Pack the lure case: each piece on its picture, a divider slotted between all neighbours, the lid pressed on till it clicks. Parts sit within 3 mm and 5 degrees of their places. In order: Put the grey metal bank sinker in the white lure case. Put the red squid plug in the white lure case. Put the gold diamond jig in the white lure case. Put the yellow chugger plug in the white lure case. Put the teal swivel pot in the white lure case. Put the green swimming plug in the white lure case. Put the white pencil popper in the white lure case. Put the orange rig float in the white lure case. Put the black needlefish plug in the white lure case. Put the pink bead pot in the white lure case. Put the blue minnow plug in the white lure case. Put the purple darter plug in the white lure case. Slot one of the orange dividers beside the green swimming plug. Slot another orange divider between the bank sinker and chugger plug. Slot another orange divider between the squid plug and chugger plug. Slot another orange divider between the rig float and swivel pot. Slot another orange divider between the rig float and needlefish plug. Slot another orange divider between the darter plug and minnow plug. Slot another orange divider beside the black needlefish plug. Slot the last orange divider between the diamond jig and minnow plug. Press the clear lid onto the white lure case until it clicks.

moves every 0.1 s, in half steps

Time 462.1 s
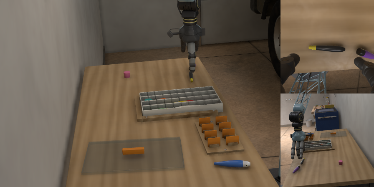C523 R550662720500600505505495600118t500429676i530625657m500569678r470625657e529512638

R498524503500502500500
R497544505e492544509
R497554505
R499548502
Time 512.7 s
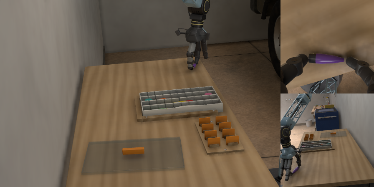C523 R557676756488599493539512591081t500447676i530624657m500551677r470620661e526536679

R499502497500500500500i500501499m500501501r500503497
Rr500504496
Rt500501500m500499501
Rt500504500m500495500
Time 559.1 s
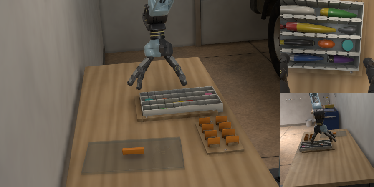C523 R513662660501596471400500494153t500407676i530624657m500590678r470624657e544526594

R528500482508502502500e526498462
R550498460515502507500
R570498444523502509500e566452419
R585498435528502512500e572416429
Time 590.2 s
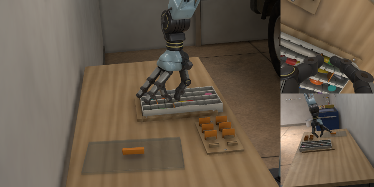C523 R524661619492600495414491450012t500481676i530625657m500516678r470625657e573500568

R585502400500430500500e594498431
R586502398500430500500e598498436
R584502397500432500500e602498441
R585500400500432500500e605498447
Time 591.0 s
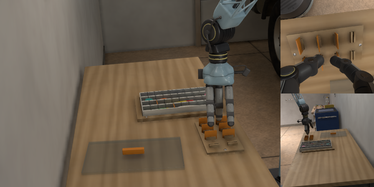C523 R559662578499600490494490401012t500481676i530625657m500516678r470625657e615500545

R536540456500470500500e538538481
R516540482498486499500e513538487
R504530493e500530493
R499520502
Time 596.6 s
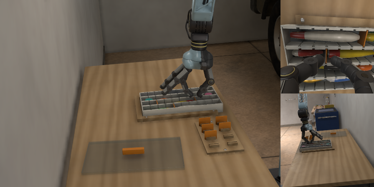C523 R545666641490600500401490495012t500481676i530624657m500517678r470624658e564504574

R502458462500476500500e538456481
R505468428500454500500e561468458
R507484401500436500500e580486439
R505496381500424500500e589498432
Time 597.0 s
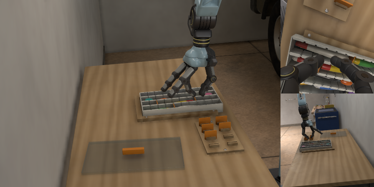C523 R546661625491600497409490460012t500481676i530624657m500517678r470625657e575498566

R505500377500422500500e586500440
R505502377498420499500e582500447
R505502377498420499500e580502453
R505502374498420499500e577502458
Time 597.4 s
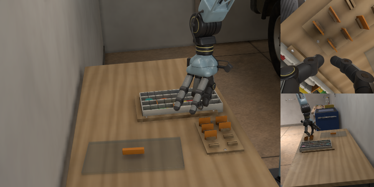C523 R547661599495600492446491416012t500481676i530624657m500517678r470625657e593498555

R507504375498422499500e572504462
R507508382499426502500
R505516393499432502500
R503528419498450499500
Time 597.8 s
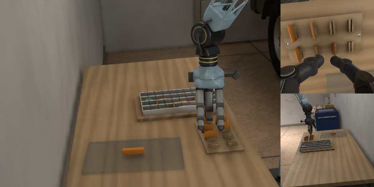C523 R548663575499600491495491401012t500481676i530624657m500517678r470625657e606500548

R501540449498468499500
R499538478
R500528493e500530493
R501518503
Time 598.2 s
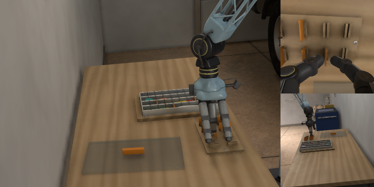C523 R549670571501600491504491401012t500481676i530624657m500517678r470625657e607506546

R499512502
R500506500
R500502500500500500500
hold
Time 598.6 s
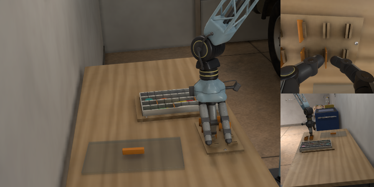C523 R549672571500600490504490401012t500481676i530624657m500517678r470625657e607508546

hold
R501500503t500502500m500498500
Rt500505500m500494500
R501502503t500505500
Rt500505500m500494500
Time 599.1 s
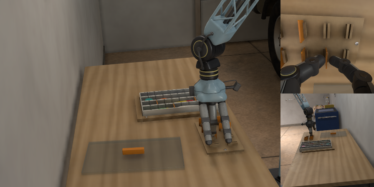C523 R549672571500600490504490401005t500485676i530624657m500513678r470625657e607508546

R500504500t500505500m500494500
R500502500t500505500
R500490500t500502499i500499501m500496498r500499501
R499476502t500503498i500494505m500493496r500493505
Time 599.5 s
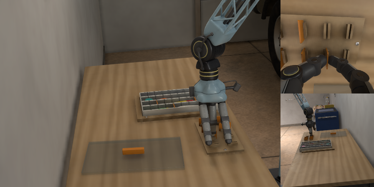C523 R549671571500600490504490401000t500488677i530624657m500510679r470624657e607508546

R496456507500502500500i500493506r500493506
R492442516500508500500t500506498i500492506m500492497r500492506
R478444540500522500500i500492506r500492506e487454518
R465460565500538500500i500492506r500492506e465472523
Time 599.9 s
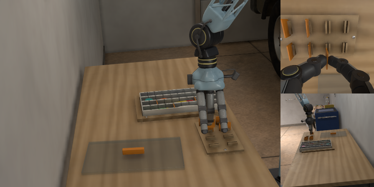C523 R547661575499600490497490401000t500488676i530615664m500509678r470615664e607499548

R453480591500550500500i500492505r500492505e439488531
R446492603500556500500r500493504e423498537
R442498610501560498500e417506540
R442498610500560500500i500497502e416508545
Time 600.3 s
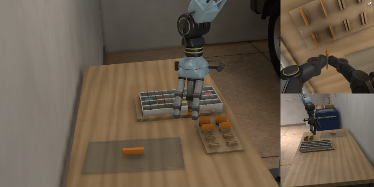C523 R536659595496600491459490409000t500488676i530607669m500510679r470606670e592498555

R443500608500562500500e420508547
R443500608500562500500e422508551
R443500608502560501500e419506558
R443500608502560501500e423506561
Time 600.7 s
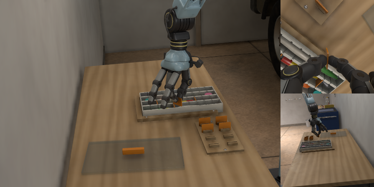C523 R524659617493600493424490435000t500488676i530605671m500510679r470606670e575499566

R443502608500560500500e423510563
R444506606500560500500e428514564
R446510603500558500500e432516564
R449514595502552501500e439522561
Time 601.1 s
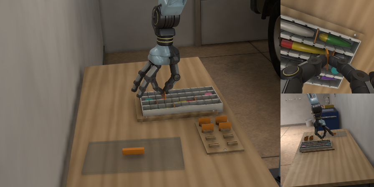C523 R512660640491600497404491473000t500488676i530605671m500510679r470606670e559502580

R460512572502540501500e456518545
R476508544502526501500e473512528
R490504520500512500500e488508512
hold
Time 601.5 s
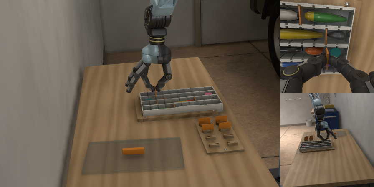C523 R507662650491600499401491494000t500488676i530605671m500510679r470606670e552505587

hold
hold
hold
hold
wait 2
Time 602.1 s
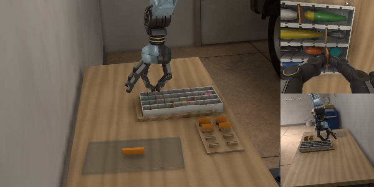C523 R507662651491600499401491494000t500488676i530605671m500510679r470606670e553505587

R501504498499500502500
R502512501
R503522502497500501500
R502528501497500501500
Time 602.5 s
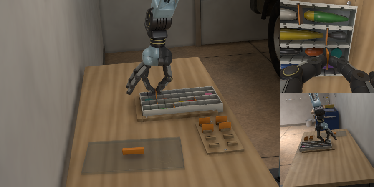C523 R507665651490599498401490494000t500488676i530605671m500510679r470606670e552506588

R502526501
R500520500t500503499m500493498
R500512500t500501499m500498499
R500506500t500499500m500501500
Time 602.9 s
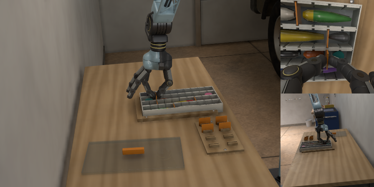C523 R507669651490599498401490494000t500488676i530605671m500510679r470606670e550510588

R500504500
R500504500t500499500m500501500
Rt500499500
Rt500497500m500503500
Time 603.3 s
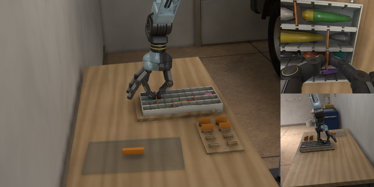C523 R507669651490599498401490494002t500486676i530605671m500512679r470606670e550511589

Rt500494499i500506496m500506499r500506496
Ri500513491m500505499r500511493
Rt500497500i500515490r500512492
Ri500512491r500510493
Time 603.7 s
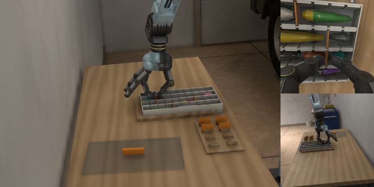C523 R507669651490599498401490494012t500482676i530619662m500517678r470617663e550511589

R500498500i500507494r500508493
R500486500i500504496r500506495
R501474498500498500500i500503497
R513462487500490500500r500503498
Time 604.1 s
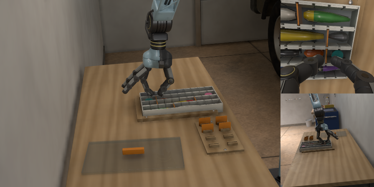C523 R507666650490599498401489493012t500481676i530624657m500517678r470624657e551508588

R529458468500478500500e532466471
R551468440500460500500e550472449
R567486417500444500500e562484433
R578498407501436498500e572496425
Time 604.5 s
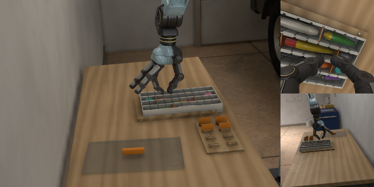C523 R518660637490599495408489463012t500481676i530624657m500517678r470625657e560502579

R582500405501434498500e579498422
R583502403500432500500e585500423
R583502403500432500500e590502426
R584502401501432498500e598502429
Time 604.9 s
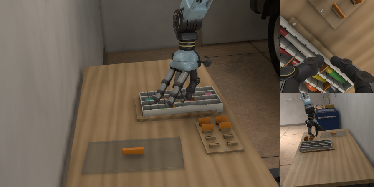C523 R535661617494599492436490424012t500481676i530624657m500517678r470625657e578503563

R584500401500434500500e605500433
R583502403500434500500e609502438
R582504405500434500500e609502445
R578508407500436500500e605504452
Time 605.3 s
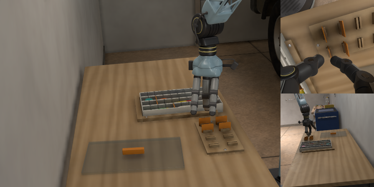C523 R553661597498600490479490403012t500481676i530624657m500517678r470625657e601503550

R572516413500440500500e598510459
R554528435500456500500e570524470
R534540460500472500500e538538481
R514538485e515538488
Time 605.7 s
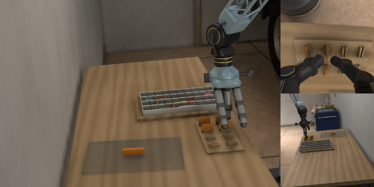C523 R563668584500600491508491401012t500482676i530624657m500517678r470625657e616507543

R503530495498496499500
R500520500
R499512502
hold
